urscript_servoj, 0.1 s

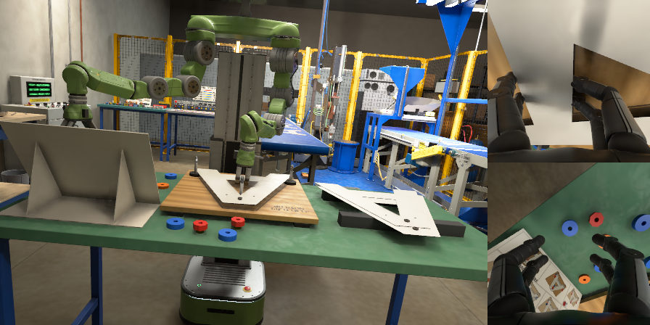R joints 42 22 50 30 135 127 -57, 483 -563 159, 0 0 -100, -86 51 0, 72, tips 18 -44 147, 18 44 147, -18 44 147, -18 -44 147. L joints -20 -14 42 73 135 137 -32, 403 51 39, -15 -7 -99, 99 -4 -14, 66, tips 19 -1 137, 18 -83 142, -18 -81 143, -18 -2 139. Torso joints 832. Base. Camera 1656 54 402, -98 0 -21, -2 100 8
servoj([0.7400, 0.3854, 0.8753, 0.5158, 2.3571, 2.2153, -0.9936]) # right
rq_move(109) # right
set_thumb([0.018, -0.044, 0.147]) # right
set_index([0.018, 0.044, 0.147]) # right
set_middle([-0.018, 0.044, 0.147]) # right
set_ring([-0.018, -0.044, 0.147]) # right
servoj([-0.3466, -0.2359, 0.7320, 1.2700, 2.3518, 2.3969, -0.5663]) # left
rq_move(122) # left
set_thumb([0.019, -0.001, 0.137]) # left
set_index([0.018, -0.083, 0.142]) # left
set_middle([-0.018, -0.081, 0.143]) # left
set_ring([-0.018, -0.002, 0.139]) # left
set_torso([0.832])
set_base([0.000, 0.000, 0.0000])

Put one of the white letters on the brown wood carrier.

servoj([0.7391, 0.3882, 0.8721, 0.5148, 2.3577, 2.2135, -0.9917]) # right
servoj([-0.3474, -0.2476, 0.7341, 1.2907, 2.3553, 2.3873, -0.5590]) # left
rq_move(91) # left
set_thumb([0.019, 0.019, 0.146]) # left
set_index([0.018, -0.079, 0.145]) # left
set_middle([-0.018, -0.077, 0.146]) # left
set_ring([-0.018, 0.009, 0.145]) # left
set_base([0.000, 0.000, 0.0004])
